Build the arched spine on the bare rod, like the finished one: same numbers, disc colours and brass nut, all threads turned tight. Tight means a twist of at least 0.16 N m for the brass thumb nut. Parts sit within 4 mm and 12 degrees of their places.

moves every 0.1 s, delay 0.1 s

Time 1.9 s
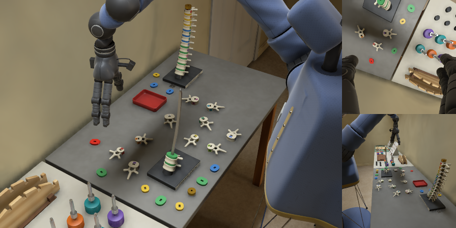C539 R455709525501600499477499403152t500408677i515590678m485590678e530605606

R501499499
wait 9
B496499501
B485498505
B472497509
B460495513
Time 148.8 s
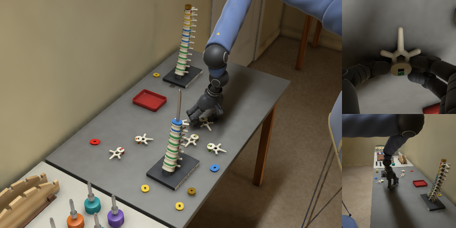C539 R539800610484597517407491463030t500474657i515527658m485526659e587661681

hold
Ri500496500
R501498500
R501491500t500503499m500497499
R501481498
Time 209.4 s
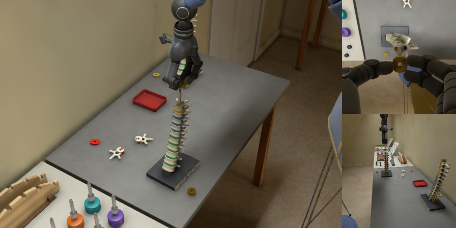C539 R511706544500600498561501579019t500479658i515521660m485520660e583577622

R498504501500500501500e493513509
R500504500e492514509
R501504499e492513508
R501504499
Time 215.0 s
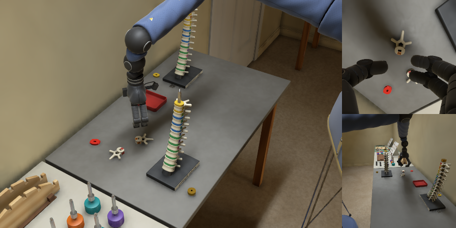C539 R471774579500600501518501402038t500469659i515529660m485530660e552644640

R501535499499525501500
R502525499499518501500
R501513499499510501500
hold
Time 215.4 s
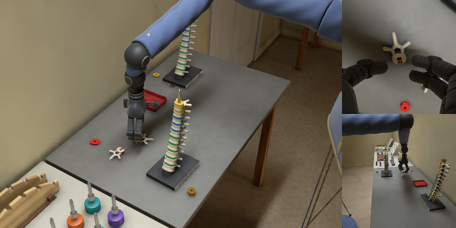C539 R471788579500600500484500401038t500469659i515529660m485530660e550657640

R501498499500500500500
R501498499
hold
R501502499
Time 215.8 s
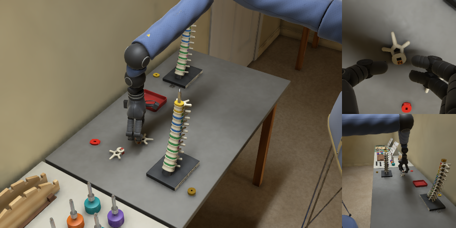C539 R471789579500600500483500402038t500469659i515529660m485530660e550658641

R501505499
R501511499
R500516500
R500518500
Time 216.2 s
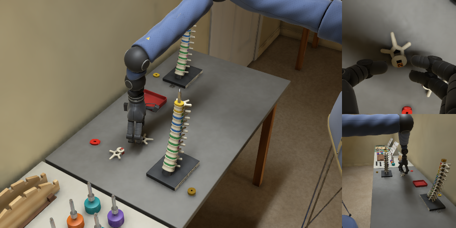C539 R471793579500600500483500402038t500469659i515529660m485530660e549660640

R501516499
R501511499e497508496
R501505500
R501502499
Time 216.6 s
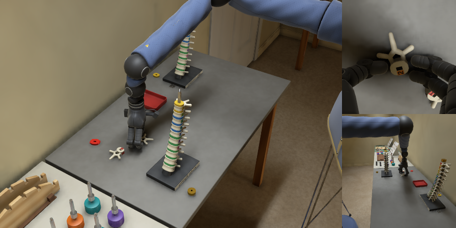C539 R471800579501600500483500402038t500469659i515529660m485530660e548664639

hold
hold
Rt500507500i500494500m500494500
Ri500489500m500488500
hold
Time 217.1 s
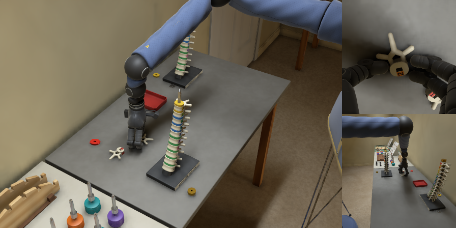C539 R471800579500600500483500402033t500472659i515527660m485527660e548664639

Ri500495500m500495500
Rt500498500i500500499m500501500
Rt500501498i500498498m500500499
Rt500504497i500496498m500497498
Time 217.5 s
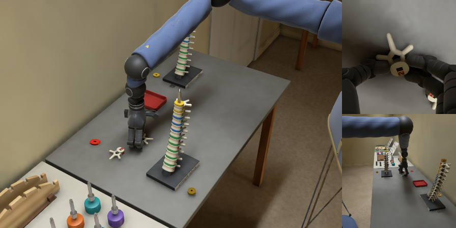C539 R471800579500600500483500402025t500474659i515522660m485521660e548664639

Rt500506497i500494498m500495498
Rt500507498i500493498m500494498
hold
Ri500492497
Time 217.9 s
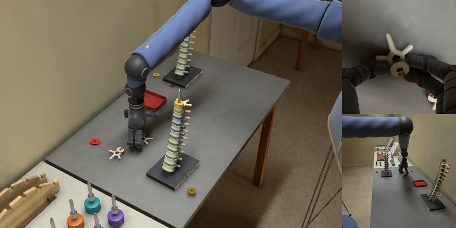C539 R471800579500600500483500402022t500476657i515521660m485519659e548664639

Rt500505499i500494498m500496499
Rt500504499
hold
hold
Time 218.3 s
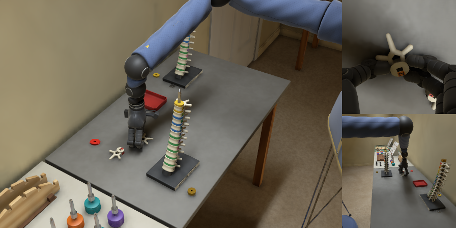C539 R471800579500600500483500402022t500475658i515521660m485519660e548664639

R501493500
R501484499
R502470498501499500500
R503457496501498500500e503476500
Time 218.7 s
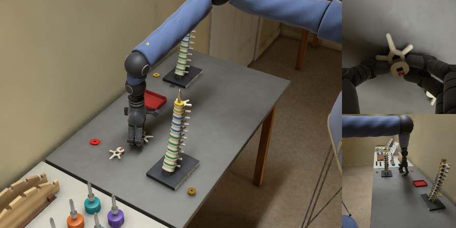C539 R471796579500600500483500401022t500475658i515521660m485519660e549663640

R506448492500495500500m500496498e505469501
R509443489500491500500t500505498i500493497e506468501
R511441487500489499500t500506497m500495497e506468499
R512441485500489499500i500492496e507467498
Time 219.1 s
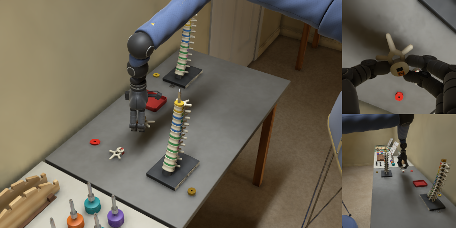C539 R474773576499600500493500400022t500475658i515521660m485519660e552649642

R512440485500489499500t500506498e507466496
R512439485500488498500e507466494
R512440485500488498500e507468493
R513441485500488499500e508467492
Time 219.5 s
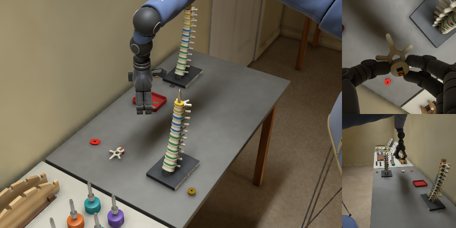C539 R478747570500600499510499401022t500476658i515521660m485519660e556633641

R513442484500488499500e509467491
R513443483500488499500e508469490
R515448480500489499500e511460484
R517452478500489499500e516445475
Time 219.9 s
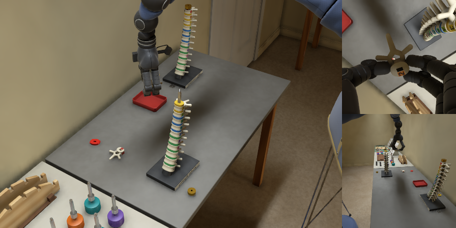C539 R484722563500600499528499404022t500476658i515521660m485519660e561618638

R520459475500488498500t500505499i500493497m500496498e520442470
R524467471500488499500t500506498i500492496m500495497e516456474
R526481469500490499500t500505499i500493497m500496498e508477483
R527493468500491499500t500504499
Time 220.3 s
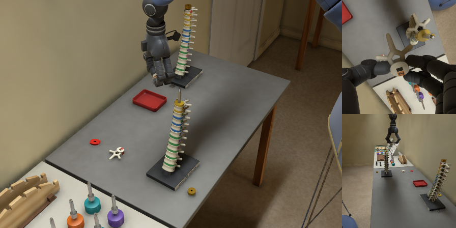C539 R493706551501600500545499411022t500475658i515521660m485519660e569595627

R522499473500493499500t500505498
R515499481499496499500t500504498
R509499489499498499500t500505498
R505499494500499500500t500504499i500494497
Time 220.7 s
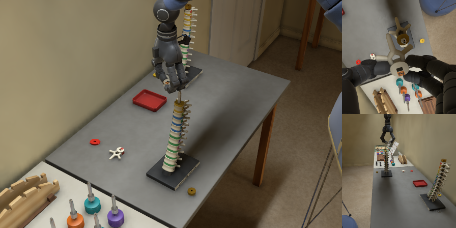C539 R501706542503600499552498415022t500475658i515521660m485519660e569591623

R503499496m500497499
hold
hold
R507499503
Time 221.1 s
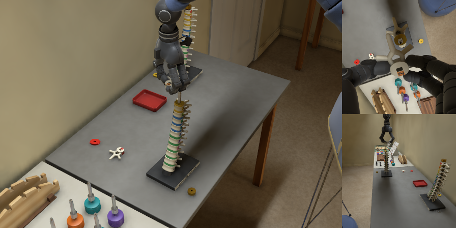C539 R501706541502600499553498415022t500475658i515521660m485519660e569591623

R513500506
R517502509
R518504509500500499500
R513504506e504502509
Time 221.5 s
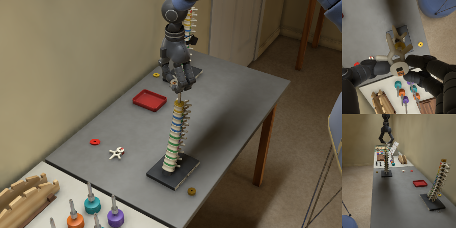C539 R507707544502600499553498415022t500475659i515521660m485519660e571592627

R507505503
R504505500
R502505499
R501505499
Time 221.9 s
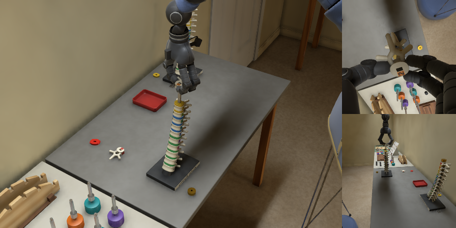C539 R510710545503600499553498415022t500475659i515521660m485519660e572593630

R501505499
R501506498
R501508498500500501500
R501511499499500501500
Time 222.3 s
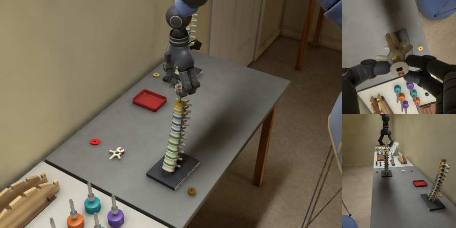C539 R510713545503600499553498415022t500475659i515521660m485519660e571594630

R501512499498500501500
R500513499498500502500
R501513498m500497498e497509506
R501513498499500501500e497508505
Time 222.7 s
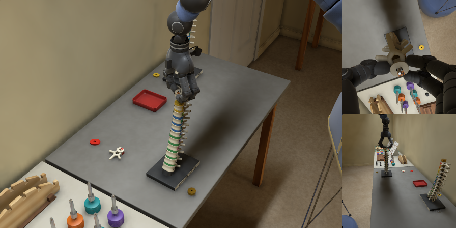C539 R510719545501600497553497415022t500475659i515521660m485518660e570598633

R501511498498500501500
R500508498i500494497
R500506498499500501500t500503499i500495498m500498499
Rt500501500i500498500m500499500
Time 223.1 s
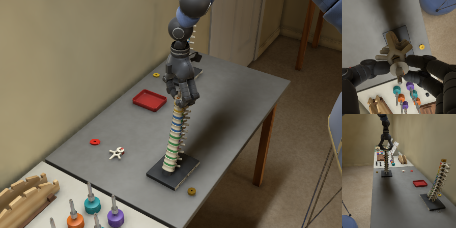C539 R509724545500600495553496415022t500475659i515521660m485518660e569601635

Rt500499500i500501500m500501500
R501499499t500498500i500502500m500502500
Rt500497500i500504500m500504500
Rt500496500i500505500m500505500
hold
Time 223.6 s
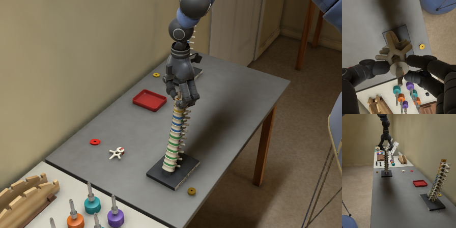C539 R509724545500600495553496415026t500472659i515523660m485520660e569602636

Rt500499500m500505500
Rt500501500
Rt500502500
hold
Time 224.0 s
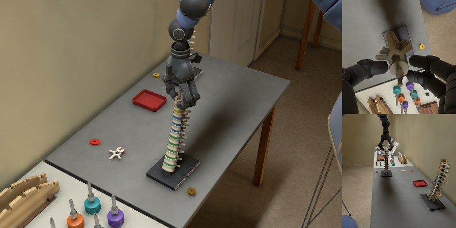C539 R509724545500600495553496415033t500470659i515526660m485525660e569602636

hold
R501491499
R502481500
R504470502
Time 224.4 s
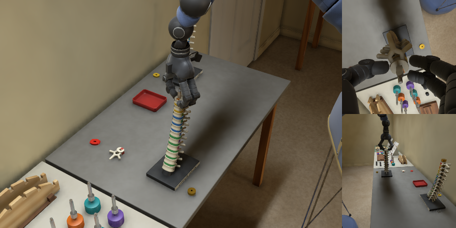C539 R509722545499600495553496415032t500472659i515526660m485526660e569602636

R510465505500501500500t500499500i500501500m500501501e518483506
R526475516500502500500
R541490528501504500500m500501500
R539504539500507500500
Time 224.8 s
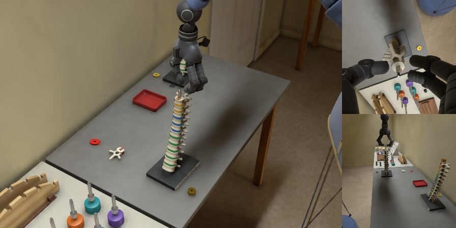C539 R517711551499600495551496414034t500471659i515527661m485527661e578595641

R527513546500510500500e528515544
R513521550500513500500e524519540
R501524550501515500500e520523536
R493526550501516500500e516526532
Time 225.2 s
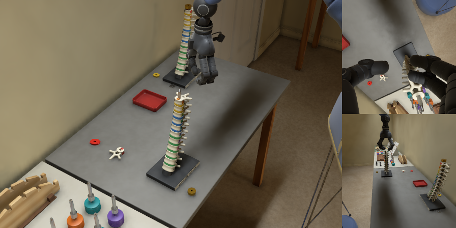C539 R527718572497600494536496407034t500471659i515527661m485527660e591601659

R488527549501516501500e514526529
R485527549501516501500e512526526
R484526548501516501500e510525522
R484526547501516501500e510524520
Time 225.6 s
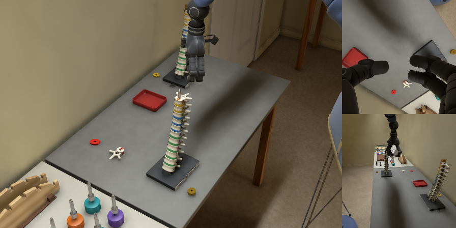C539 R522730594496600496512496401034t500471659i515527661m485527660e598612672

R484526546502515502500e509523518
R484526545502514502500e508522516
R485525545501514501500e507521514
R485523543501514501500e506521513
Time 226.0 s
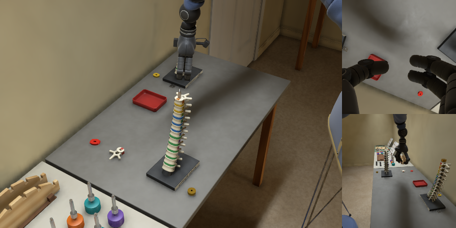C539 R515743615494600498489497401034t500471659i515527661m485527660e602622679

R485522542502513502500e504528514
R485521540502512502500e503532514
R486522540501512501500
R486521538501511501500
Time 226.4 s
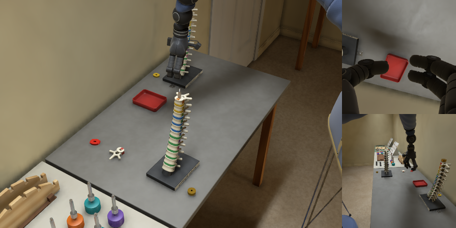C539 R509754635493600500470498405034t500471659i515527661m485527660e604633685

R487519536501511501500
R487518535501510502500e499513503
R487518535502510502500e498519504
R487517535502509501500e497526505
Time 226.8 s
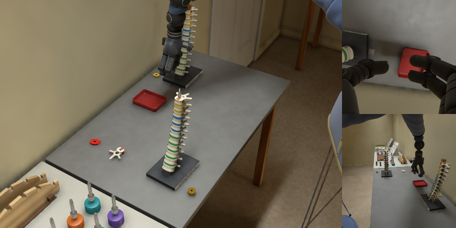C539 R503763652493600502455499411034t500471659i515527661m485527660e605640688

R488518535501509501500
R488518534501509501500
R488517534501509501500
R488517534501509501500
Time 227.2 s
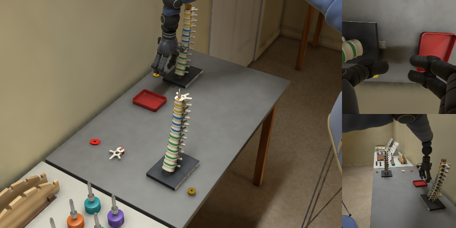C539 R498772668493600504443499418034t500471659i515527661m485527660e604648689

R488517533501509501500
R488518534501509501500e490522498
R488518534502509501500e491523498
R489518534502510501500e488517495
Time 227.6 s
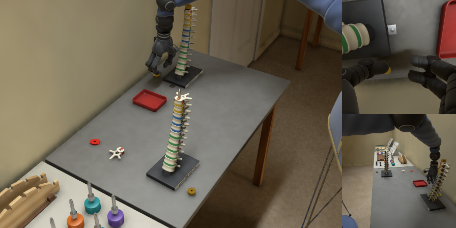C539 R492781684494600506432500427034t500471659i515527661m485527660e600655689

R489516532501509501500
R491511524501507501500
R494507516501504501500
R497502507501502501500
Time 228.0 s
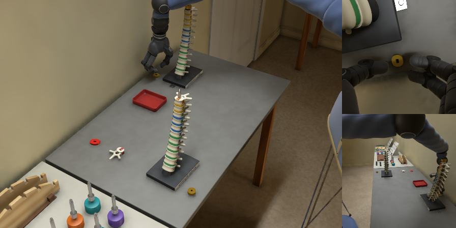C539 R488788697494600507423500436034t500471659i515527661m485527660e596661687

R500499501
hold
hold
hold
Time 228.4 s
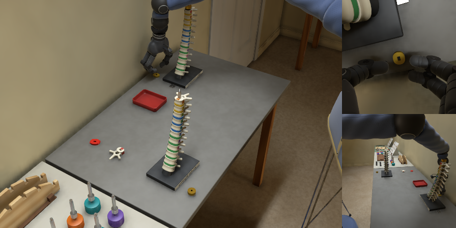C539 R488789698494599508423500437034t500471659i515527661m485527660e595662686

hold
R501502500
R500506500
R499513501500501500500
R499517502
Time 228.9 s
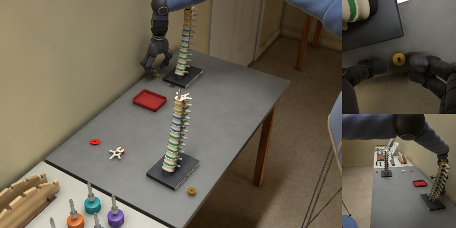C539 R487791698494599508422500437034t500471659i515527661m485527660e595663686

R499517501
R500514500
R500508500
R501504499
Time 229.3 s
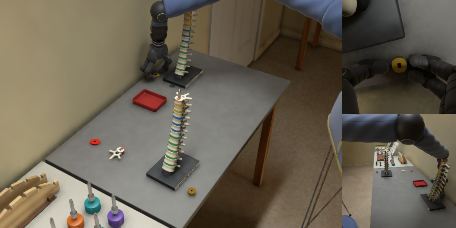C539 R487799699494600508422500437034t500471659i515527661m485527660e592667685

R501501499
hold
Ri500501501
Rt500505500i500497501m500496500
Rt500508500i500494501m500493500
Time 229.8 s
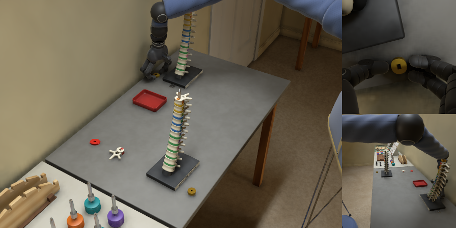C539 R487800699494599508422500437034t500471659i515527659m485527660e592668685

Rt500502499i500499500m500499499
Rt500503498i500498499m500498499
Rt500504497i500496499m500497498
hold
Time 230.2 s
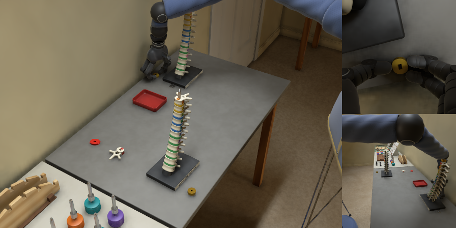C539 R487800699494599508422500437026t500475658i515523659m485524659e592668685

Rt500504499
Rm500497500
Rt500503500
Ri500497499m500496499
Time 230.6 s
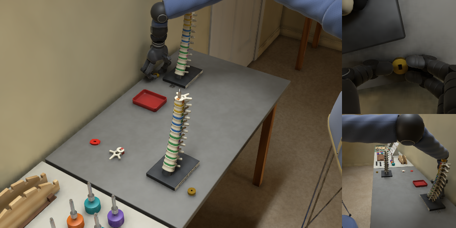C539 R487800699494599508422500437020t500479657i515521659m485522659e592668685

Rt500504499i500496499
Rm500495498
hold
R501498499
R501491499e496497497
R502481497500499500500
R504466490500495500500
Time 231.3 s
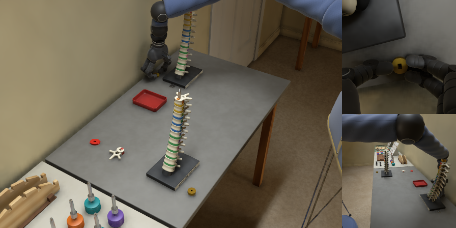C539 R487798699494599508422500437020t500479658i515520659m485521659e592667685

R507456482500490500500
R511455470501482500500
R515459459501474500500e514478506
R516462452500471499500e515477505
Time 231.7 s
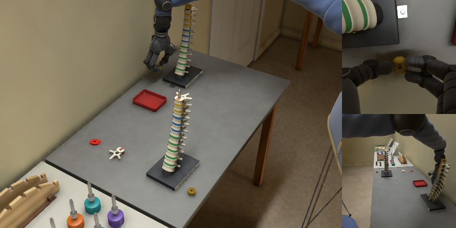C539 R490781689491599507437500422020t500479658i515520659m485521659e599658688

R517463450500470499500e511481503
R518464450500469499500e510483502
R517464450499469499500e509482501
R517464450499469499500
